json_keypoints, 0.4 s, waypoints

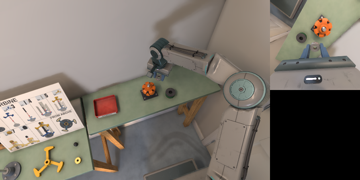R 636 -61 134, 1 1 -100, 72 70 1, 34. Base. Camera 198 123 907, 47 -5 -88, -30 -95 -11
{"arm": {"points": [634.7, -61.6, 253.9, 616.5, -79.6, 133.6, 655.1, -41.8, 134.3]}, "base": [0.0, 0.0, 0.000]}

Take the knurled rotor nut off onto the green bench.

{"arm": {"points": [647.6, -138.4, 199.8, 627.4, -143.6, 79.6, 670.2, -132.2, 80.1]}}
